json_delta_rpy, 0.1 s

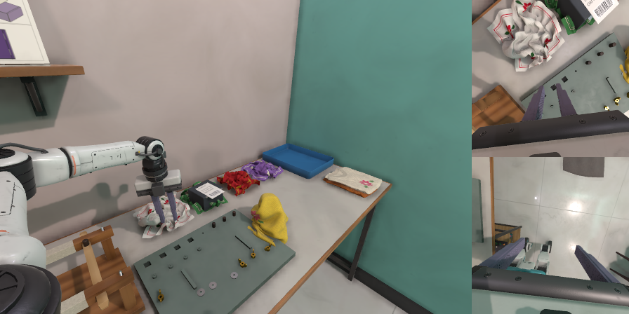R 416 -145 416, 0 0 -100, 0 -100 0, 128. L 349 659 131, 10 2 -99, 87 -48 8, 30. Base. Head 49 24. Camera 131 69 614, 60 69 -41, 75 -66 0

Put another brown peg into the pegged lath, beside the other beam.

{"left": {"position": {"x": 24.7, "y": -5.9, "z": -6.9}, "rotation": {"roll": 1.3, "pitch": -0.3, "yaw": -7.6}}}
